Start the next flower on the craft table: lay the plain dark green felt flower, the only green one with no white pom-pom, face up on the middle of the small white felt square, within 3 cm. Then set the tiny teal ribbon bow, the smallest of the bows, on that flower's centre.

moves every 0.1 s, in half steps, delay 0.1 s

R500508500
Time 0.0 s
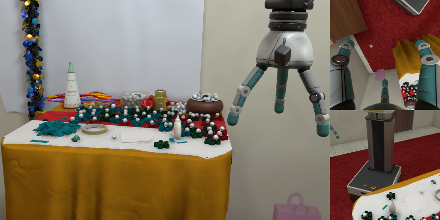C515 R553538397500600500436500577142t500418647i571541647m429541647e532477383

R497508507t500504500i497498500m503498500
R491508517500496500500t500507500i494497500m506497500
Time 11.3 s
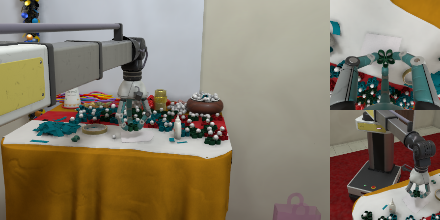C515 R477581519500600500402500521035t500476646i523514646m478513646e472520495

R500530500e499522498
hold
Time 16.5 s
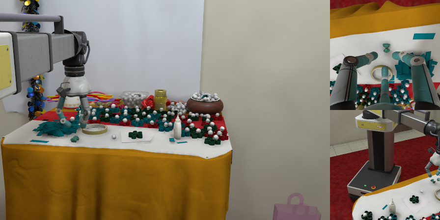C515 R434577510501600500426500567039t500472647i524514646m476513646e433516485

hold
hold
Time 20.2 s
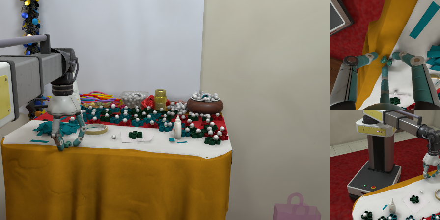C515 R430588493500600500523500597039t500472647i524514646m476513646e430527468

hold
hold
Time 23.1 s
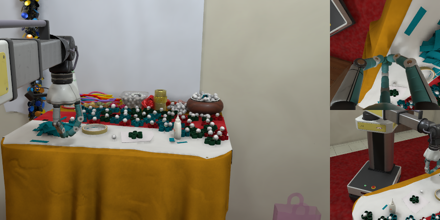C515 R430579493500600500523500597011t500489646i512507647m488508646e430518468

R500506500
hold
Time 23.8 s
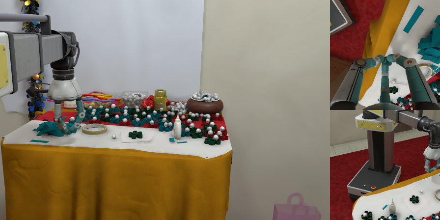C515 R433577494500600500523500597011t500489646i512507647m488507646e433516470

R585508540
R593508546
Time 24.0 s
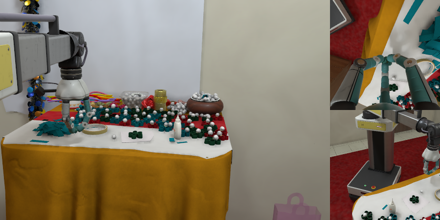C515 R438577497500600500523500597011t500489646i512507647m488507646e437516472

R600508549
R600508549
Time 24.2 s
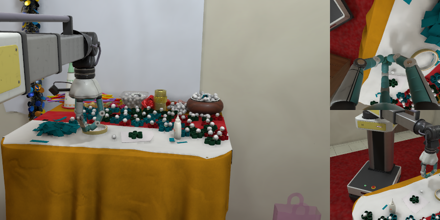C515 R450577503500600500523500597011t500489646i512507647m488507646e449516479

R599508548
R596508547
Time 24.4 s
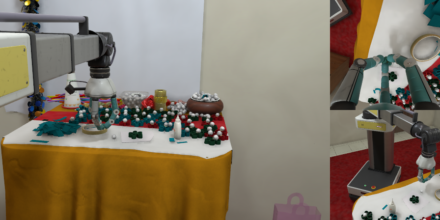C515 R460577508500600500523500597011t500489646i512507647m488507646e458516484

R590508544
R579508538
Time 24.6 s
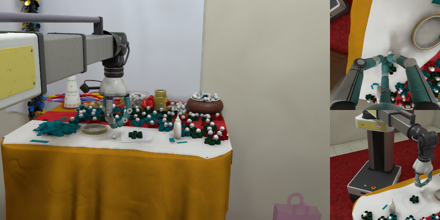C515 R469577512500600500523500597011t500489646i512507647m488507646e466516489

R556508527
R535508516t500501499i497497498
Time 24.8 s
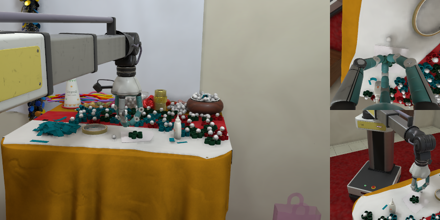C515 R475577515500600500523500597011t500489646i512507647m488507646e470516491

R516508507
hold
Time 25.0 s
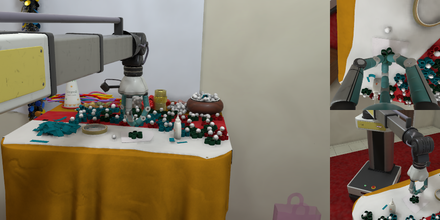C515 R479577517500600500523500597011t500488646i512507647m488507646e473516493

R500508500
hold
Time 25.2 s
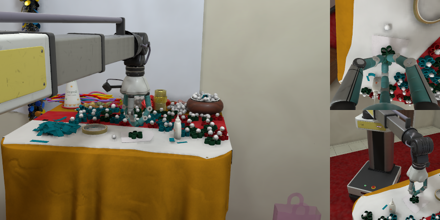C515 R480577517500600500523500597011t500488646i512506646m488507646e474516493

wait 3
R500518500e501510502
R500532500e501524502
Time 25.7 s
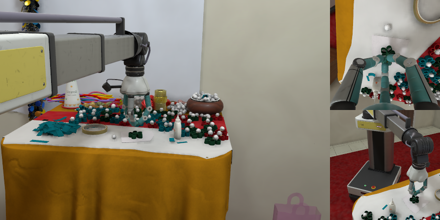C515 R480577517501600500523500597011t500488646i512506646m488507646e474516493

R500544500e501536502
R500542500i497499498m502498499e501534502
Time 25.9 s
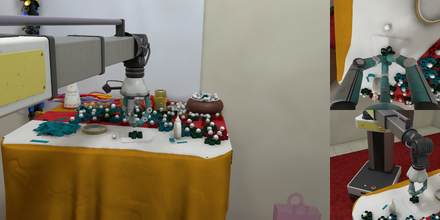C515 R480580517500600500523500597011t500488646i512506646m488507646e474520493

R500528500e501520502
hold
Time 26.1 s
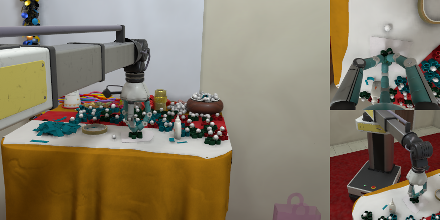C515 R480583517500600500523500597011t500488646i512506646m487507646e474523493

hold
Ri497499499m502499499
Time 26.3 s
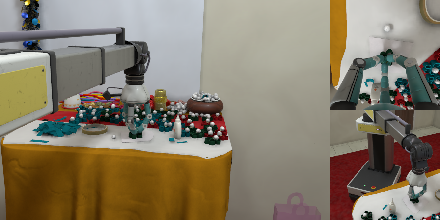C515 R480583517500600500523500597011t500488646i512506646m487507646e474523493

Rt500501500i499500500m501500500
Rt500499500i501500500m499500500
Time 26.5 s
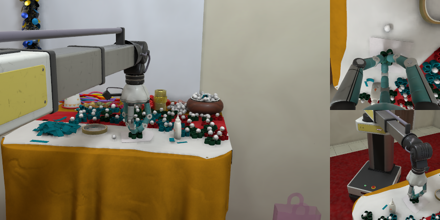C515 R480583518500600500523500597011t500488646i512507646m487507646e474523493

hold
Rt500499500i501500500m499500500
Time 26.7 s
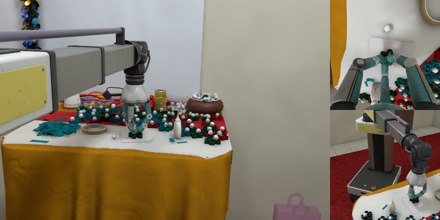C515 R480583518500600500523500597012t500487646i513507646m487507646e474523493

Rt500499500i501501500m499501500
Rt500497500i502501500m498502500
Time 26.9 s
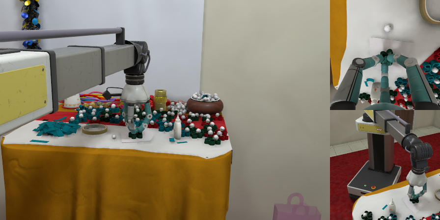C515 R480583517500600500523500597014t500486646i513507646m486507646e474523493

Rt500493500i505503500m495503500
Rt500493500i505503500
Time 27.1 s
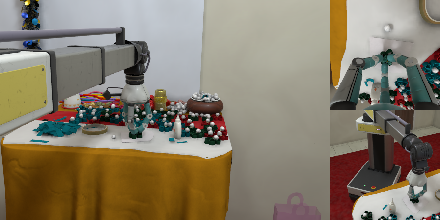C515 R480583518500600500523500597015t500485646i514507646m486508646e474523493

Rm497502500
hold
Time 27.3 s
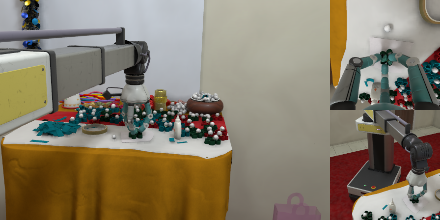C515 R480583517500600500523500597023t500480646i517509646m483510646e474523493

Rt500499500
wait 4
R500502500e500494500
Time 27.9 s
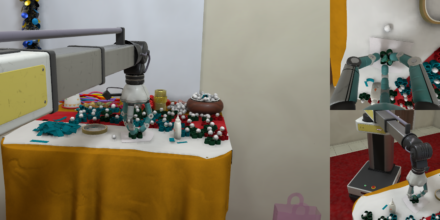C515 R480583518500600500523500597027t500478646i519510646m481510646e474523493

R500488500e500482500
R500472500e500464500
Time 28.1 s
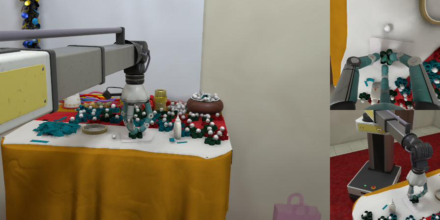C515 R480583518500600500523500597027t500478646i519510646m481510646e474523493

R500458500e500456500
R500448500e500452500
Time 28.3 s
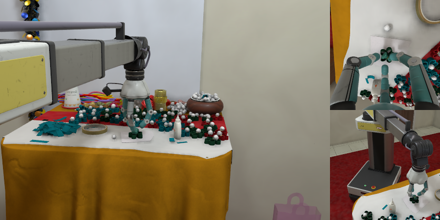C515 R480579518501600500523500597027t500478646i519510646m481510646e474519493

R500444500e500452500
R500446500e500452500
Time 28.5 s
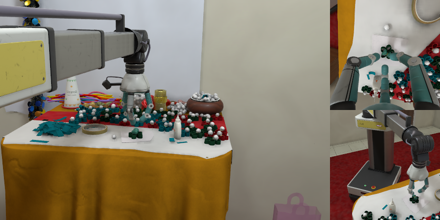C515 R480574518501600500523500597027t500478646i519510646m481510646e474514493

R500446500e500452500
R502446499e500452500
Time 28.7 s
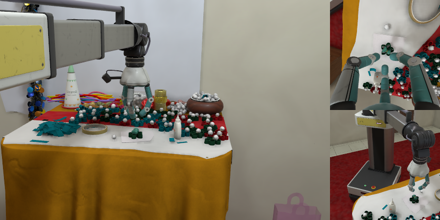C515 R480569518501600500523500597027t500478646i519510646m481510646e474509493

R502446499e500452500
R500450500e500452500
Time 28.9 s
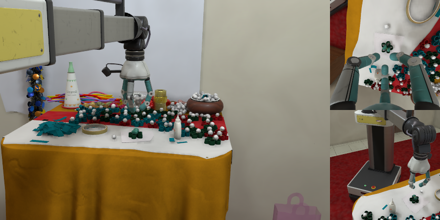C515 R480562518501600500523500597027t500478646i519510646m481510646e474502493

R500458500e500452500
R499476498e500468500
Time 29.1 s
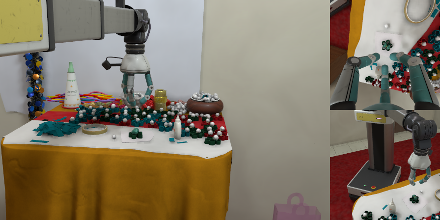C515 R480559518501600500523500597027t500478646i519510646m481510646e474499493

hold
R500510500
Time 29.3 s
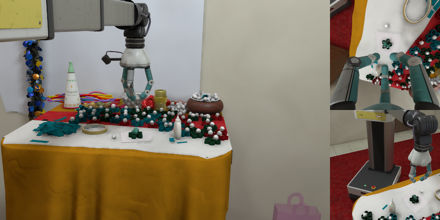C515 R480556517500600500523500597027t500478646i519510646m481510646e474495493

hold
hold
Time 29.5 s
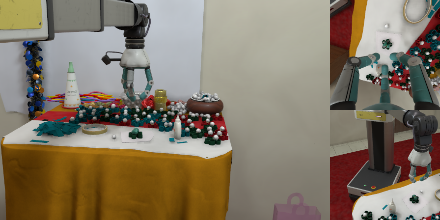C515 R480556517501600500523500597027t500478646i519510646m481511646e474495493

hold
hold
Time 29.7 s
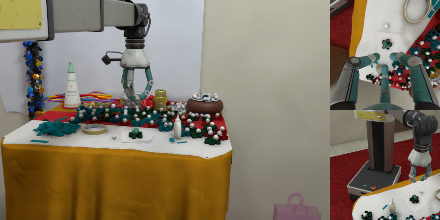C515 R480556517501600500523500597027t500478646i519510646m481511646e474495493

hold
hold
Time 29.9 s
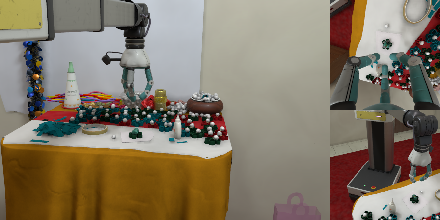C515 R480556517501600500523500597027t500478646i519510646m481510646e474495493

hold
hold
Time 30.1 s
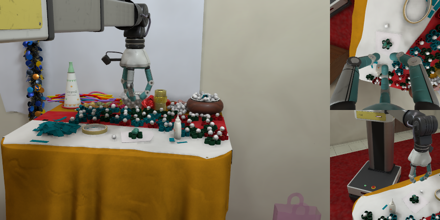C515 R480556517501600500523500597027t500478646i519510646m481510646e474495493

done
